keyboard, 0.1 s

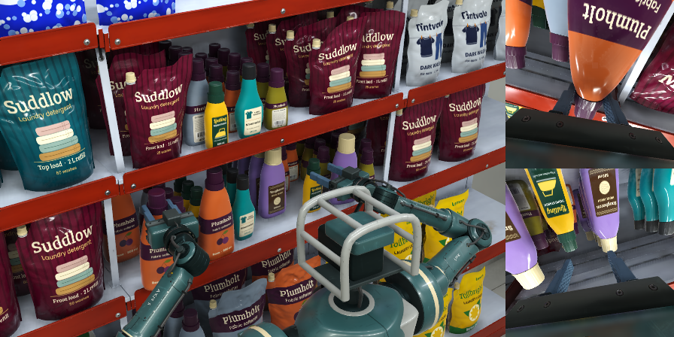R 201 906 1680, -69 -1 72, -72 0 -69, 64. L -221 835 1368, -45 -6 89, -89 0 -45, 49. Base. Camera 2121, 0 47 88, 100 0 0

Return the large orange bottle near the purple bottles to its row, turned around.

R> d6 f3 w8 e3 L> a6 r1 s1 q4 x9
